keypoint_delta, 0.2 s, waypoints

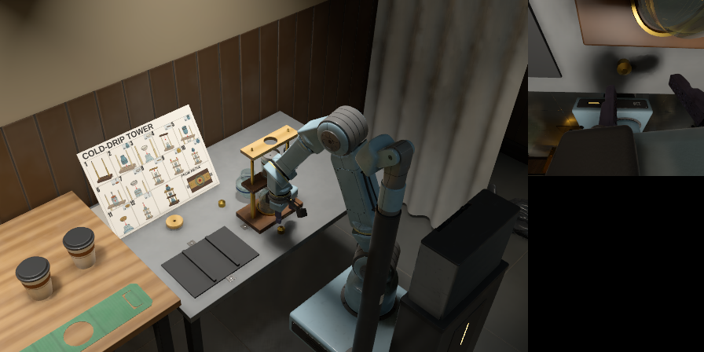R 48 1213 1279, 0 100 0, 55 0 84, 67. Base. Camera 1285, 0 63 78, 100 0 0

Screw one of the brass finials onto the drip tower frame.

R499515501499500499495501501 B500500500
